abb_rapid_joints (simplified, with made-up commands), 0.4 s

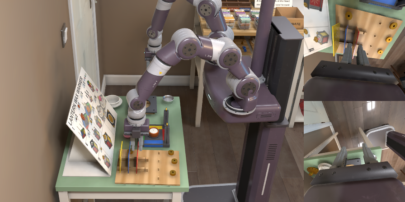R joints 29 25 25 112 0 18 -114, 346 -347 104, 0 0 -100, -100 9 0, 48. L joints 8 33 26 88 0 34 75, 472 249 111, -1 0 -100, -99 12 1, 19. Torso joints 752. Base. Camera 552 1551 1213, -9 -82 -56, -100 9 1
T_ROB_R: MoveAbsJ [29.1,24.7,25.5,112.2,0.2,17.8,-114.2], v10, fine, tool0;
T_ROB_R: g_MoveTo 47.8;
T_ROB_L: MoveAbsJ [8.3,32.7,26.0,88.1,0.0,33.5,75.0], v10, fine, tool0;
T_ROB_L: g_MoveTo 19.0;
Set_torso [752.4];
Set_base [0.0,0.0,0.0];

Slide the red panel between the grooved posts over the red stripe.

T_ROB_L: MoveAbsJ [8.3,35.0,27.2,87.2,0.0,30.7,75.0], v60, fine, tool0;
